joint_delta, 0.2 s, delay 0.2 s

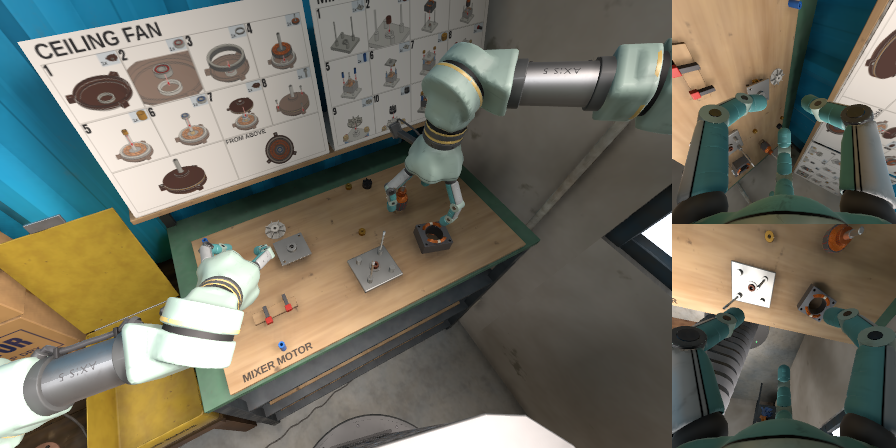R joints 105 30 -111 87 -104 93 -62, 552 -173 225, -1 0 -100, -5 -100 0, 98, tips 0 -57 146, 49 28 147, -49 28 147. L joints 67 47 -81 134 58 -103 -21, 524 177 195, 74 -6 -67, 51 70 50, 46, tips 0 31 147, 27 -15 146, -27 -15 146. Torso joints 388. Base. Camera 223 72 683, 56 -13 -82, -23 -97 -1

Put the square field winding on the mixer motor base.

R499503500499501499497499t500500500i500500500m500500500 L501495499498502495502499t500500500i500500500m500500500 B511441500
